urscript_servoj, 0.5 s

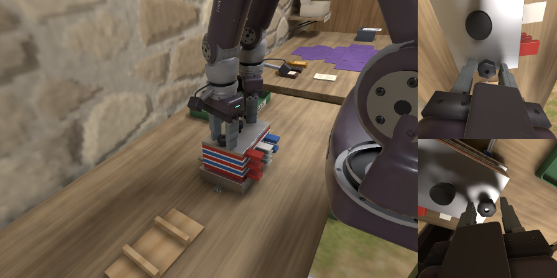R joints -11 22 33 103 0 21 -24, 394 -124 963, -1 0 -100, 59 -81 0, 47. L joints -27 25 35 94 -1 26 -80, 393 23 963, 0 1 -100, -95 31 0, 47. Torso joints 796. Base. Camera 109 478 1324, 49 -67 -56, -83 -55 -6
servoj([-0.1962, 0.3873, 0.5844, 1.8039, -0.0063, 0.3714, -0.4266]) # right
rq_move(127) # right
servoj([-0.4677, 0.4277, 0.6111, 1.6454, -0.0154, 0.4597, -1.4001]) # left
rq_move(127) # left
set_torso([0.796])
set_base([0.000, 0.000, 0.0000])

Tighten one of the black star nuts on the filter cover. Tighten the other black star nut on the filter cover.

servoj([-0.1828, 0.2695, 0.5349, 1.8661, -0.0047, 0.4779, -0.4453]) # right
rq_move(18) # right
servoj([-0.4607, 0.3103, 0.5691, 1.7088, -0.0122, 0.5567, -1.4057]) # left
rq_move(19) # left
set_base([0.000, 0.000, 0.0001])
